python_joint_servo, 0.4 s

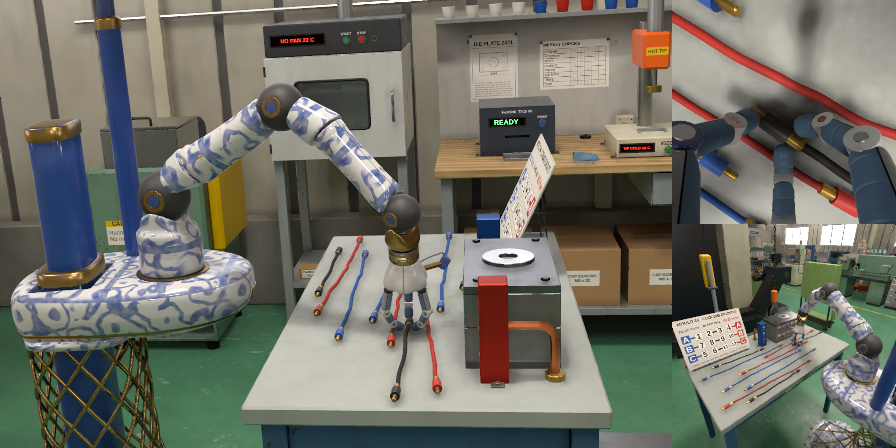R joints 13 51 -11 85 27 52 58, 566 -130 857, 1 22 -98, -11 -97 -22, 29, tips 0 -32 146, 16 9 146, -16 8 146. Torso joints 559. Base. Camera 529 -1839 1525, -6 97 -26, 100 4 -6
arm.servo_j([0.232, 0.888, -0.185, 1.485, 0.463, 0.900, 1.015])
arm.gripper.move(0.029)
arm.move_thumb(0.000, -0.032, 0.146)
arm.move_index(0.016, 0.009, 0.146)
arm.move_middle(-0.016, 0.008, 0.146)
torso.move(0.559)
base.move(0.000, 0.000, 0.000)

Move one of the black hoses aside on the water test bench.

arm.servo_j([0.271, 0.902, -0.159, 1.469, 0.488, 0.925, 0.981])
arm.gripper.move(0.009)
arm.move_thumb(0.000, -0.021, 0.144)
arm.move_index(0.007, 0.004, 0.141)
arm.move_middle(-0.006, 0.004, 0.141)
